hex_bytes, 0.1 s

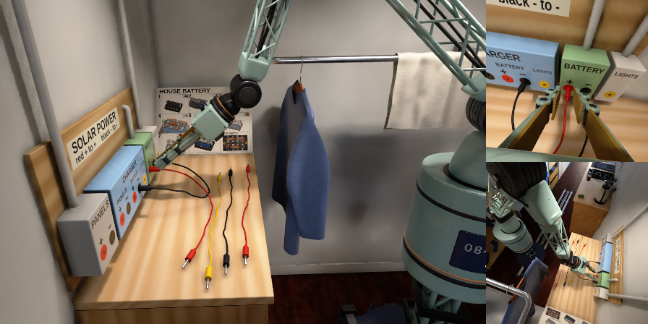R -258 405 923, -78 63 -3, -4 -1 100, 30. Base. Camera 541, -1 41 91, 100 2 0

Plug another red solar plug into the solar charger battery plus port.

7D772C77F8B57F7763D3A800800800
